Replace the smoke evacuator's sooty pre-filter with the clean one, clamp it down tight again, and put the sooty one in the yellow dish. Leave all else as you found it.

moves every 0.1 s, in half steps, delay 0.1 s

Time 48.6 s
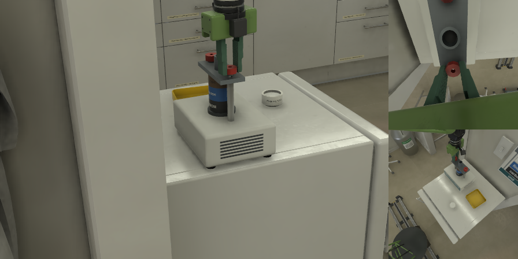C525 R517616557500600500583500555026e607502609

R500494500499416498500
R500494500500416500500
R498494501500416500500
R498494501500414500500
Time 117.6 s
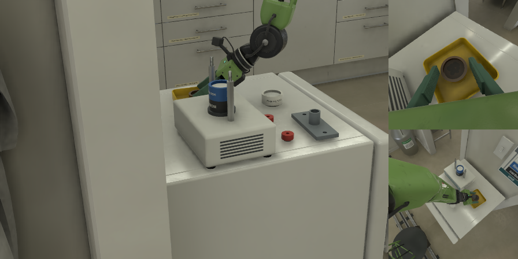C525 R498653631422562513516501599067e590508636

R597474491
R609486490499500496500
R613494489499500496500
R611498492499502496500
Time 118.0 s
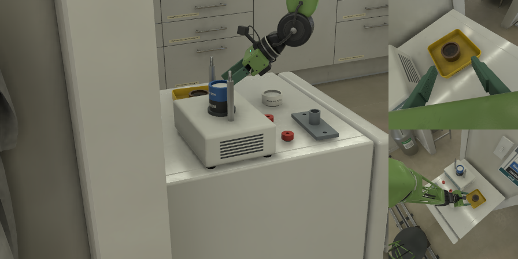C525 R520646629423563512516500599078e602495632

R609504490501502496500
R597506493501500496500
R581510493
R557516496
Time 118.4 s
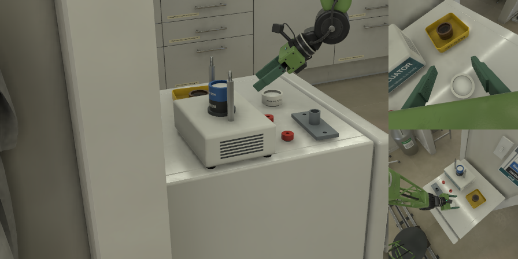C525 R542647627425565512516500599078e608492626

R531520498499502498500
R510516499
R502510501
hold
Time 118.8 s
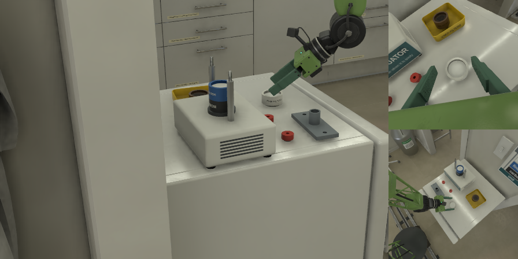C525 R548650627425565513517500599078e607494624

hold
hold
R497512503500500500494
R491526506
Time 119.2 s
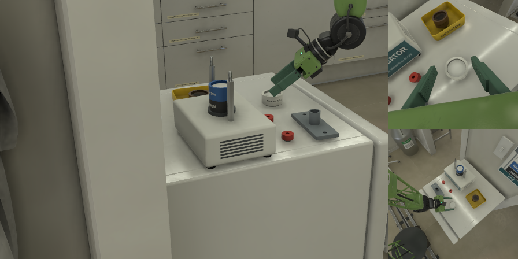C525 R548650627426565513517500599078e606495624

R489534507
R489532505
R490528503
R492520502
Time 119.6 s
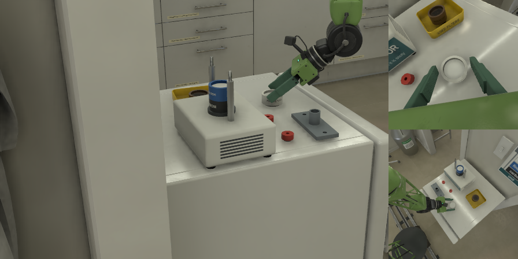C525 R546656628426566513517500599072e602500624

R498508501
R500504500
hold
R500500500500500500475
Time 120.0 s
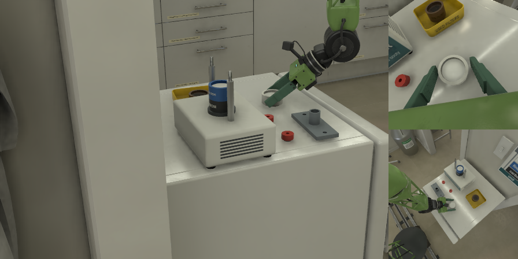C525 R545659628426565513517500599072e599502623

hold
hold
hold
hold
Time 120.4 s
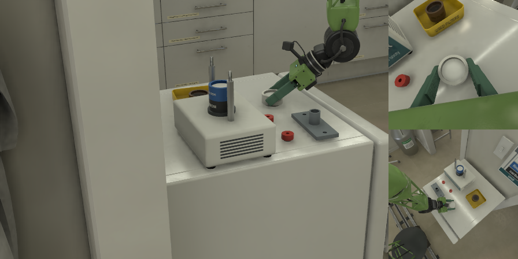C525 R545659628426565513517500599057e599502623

hold
hold
hold
R499480498
R496456493500498500500
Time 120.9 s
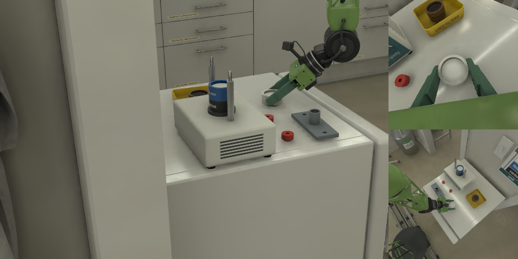C525 R545659628426565513517500599056e599502623

R488430478500496500500
R476420463500492500500
R468414446500490500500
R460416440500488500500
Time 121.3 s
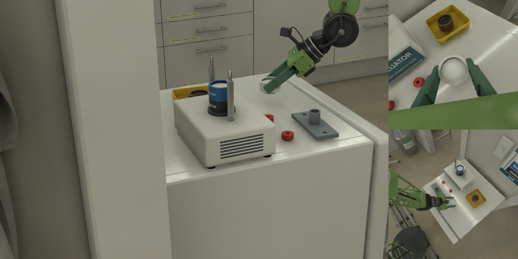C525 R542644623425565510513500599056e613488626

R456420433500488500500
R455424429500486500500
R453428423498486501500
R451432422498484501500
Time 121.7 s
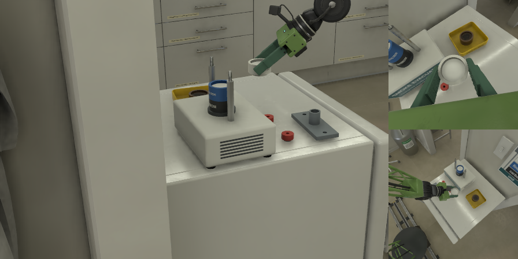C525 R533629610425566504505500600056e621481627

R448438420500484500500
R448442418500486500500
R446450413500486500500
R444458411498486501500
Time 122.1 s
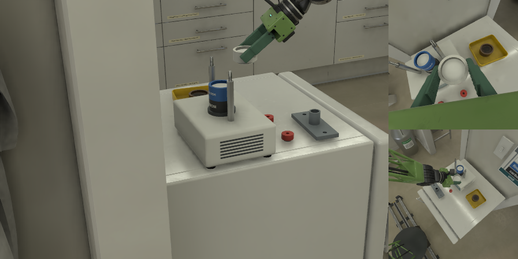C525 R523616593425566496495500600056e627478625

R444480413499488502500
R448504418501490502500
R462530440500492500500
R478546464498494501500
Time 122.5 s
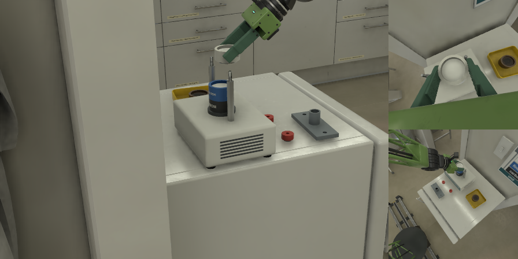C525 R510612573425566489485500599056e622484617

R490544486
R498534494500498500500
R502516499
hold
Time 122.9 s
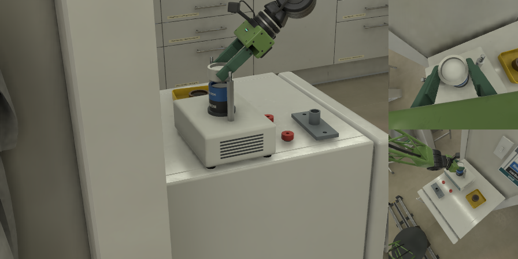C525 R508620570426566487483500599056e618489614

hold
R500508500
R498516501
R498518501
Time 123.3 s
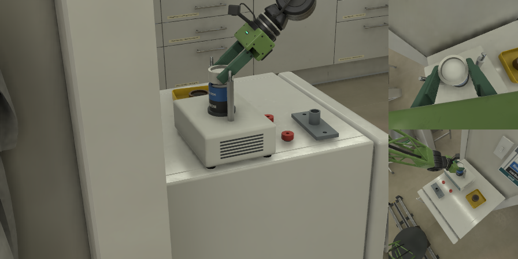C525 R508621570426566487483500599056e618489614

R501512502
hold
R500502500
hold
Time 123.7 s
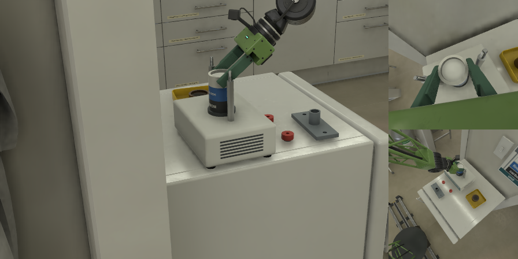C525 R508623570426566487483500599056e616490614

hold
R500502500500500500510
hold
hold
hold
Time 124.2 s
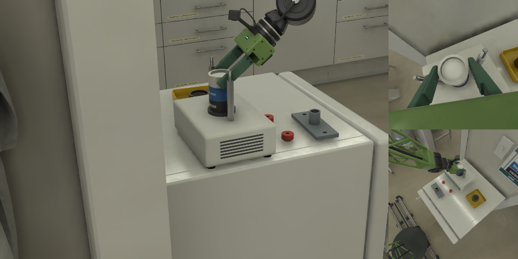C525 R508624570425565487483500599066e616491614

R506492500
R521480503
R539468506
R552462509
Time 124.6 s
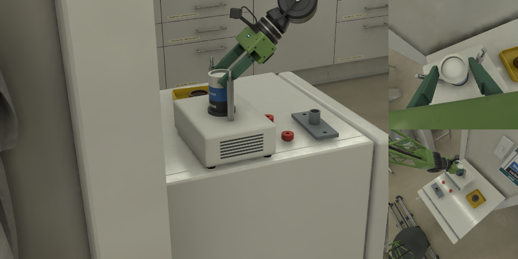C525 R510622570426565487483500599066e618489614

R566472514
R584496520500502500500
R594518521500504500480
R599530522
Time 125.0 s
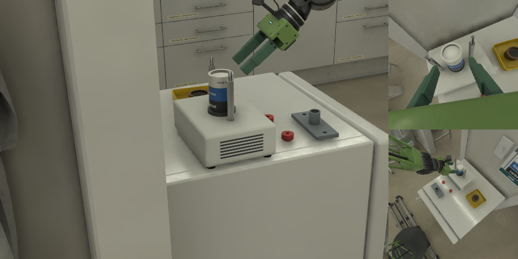C525 R524617573425565487484500599066e628481616

R597536524501504498500
R595544525501504498500
R594548521500504500500
R590552522500506500500
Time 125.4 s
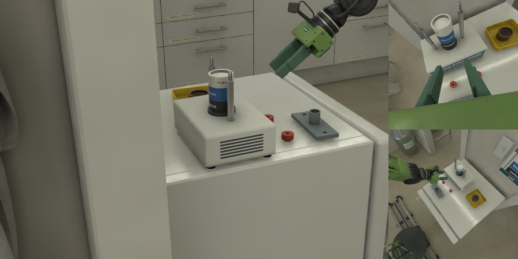C525 R548625579425565490486500599046e634478612

R584558522
R578564521501504498500
R560564517
R538560511500502500500
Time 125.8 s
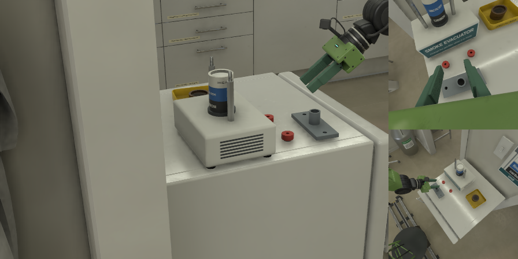C525 R565637583425566492489500599046e632484603

R516550506500502500500
R505536503
R498520501
hold
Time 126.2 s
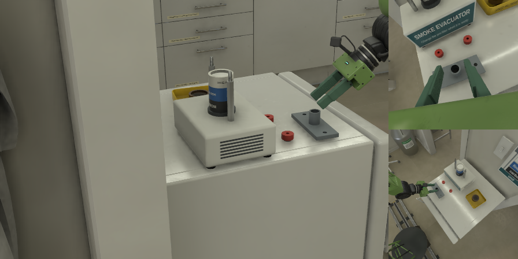C525 R568646584425566492490500600046e627490599

R498502499
R500500500
hold
hold
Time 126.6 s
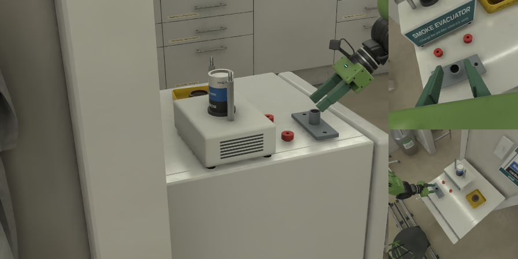C525 R568647584425566492490500600046e626491598

hold
R496514499500500500495
R489526499
R485536498
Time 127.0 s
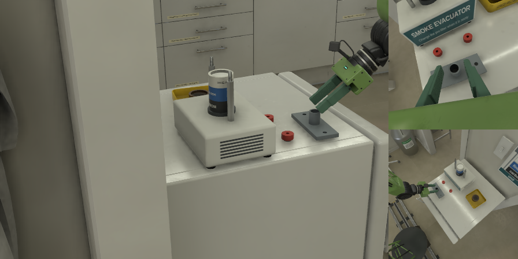C525 R568649584425566493490500600042e626492597

R487534499
R490530501
R494522500
hold
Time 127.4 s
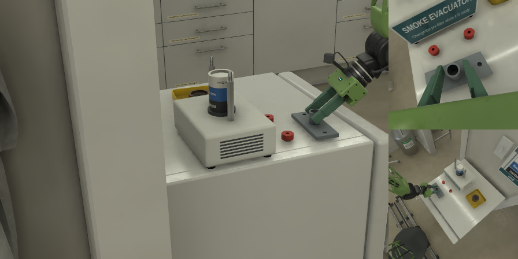C525 R565656584425566493490500600041e620499595

R498502499
R498500501500500500476
R500500500
hold
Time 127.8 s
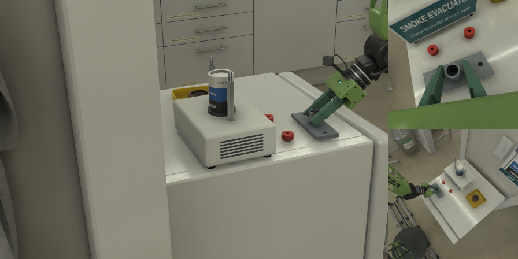C525 R565657584425566493490500600029e619500594

hold
hold
hold
hold
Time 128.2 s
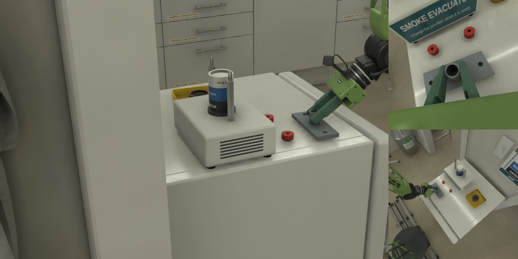C525 R565657584425566493490500600026e619500594

hold
R498478501
R496452499
R485424498
R469410493500498500500
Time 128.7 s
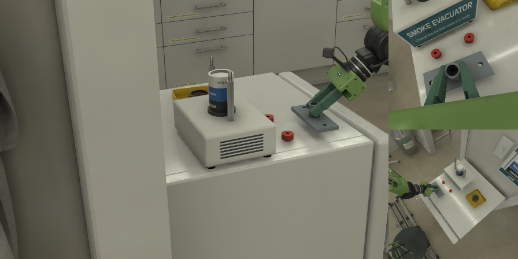C525 R564650584425566493490500600026e622496597

R454404489
R442404484500498500500
R431412481500496500500
R423416481
